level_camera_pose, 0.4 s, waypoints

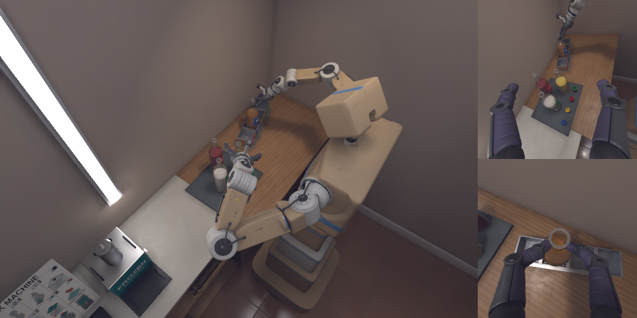R 88 1151 1294, -63 76 17, 25 -1 97, 20, tips 0 -17 145, 0 19 146. L 15 910 738, 4 53 84, 96 23 -19, 126, tips 0 75 146, 0 -74 147. Base. Camera 1397, 0 80 61, 100 0 0
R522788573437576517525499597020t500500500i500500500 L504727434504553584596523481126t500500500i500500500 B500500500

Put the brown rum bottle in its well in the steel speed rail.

R522788573437576517525499597005t500529484i500455471 L504727434504553585596523481126 B500499500
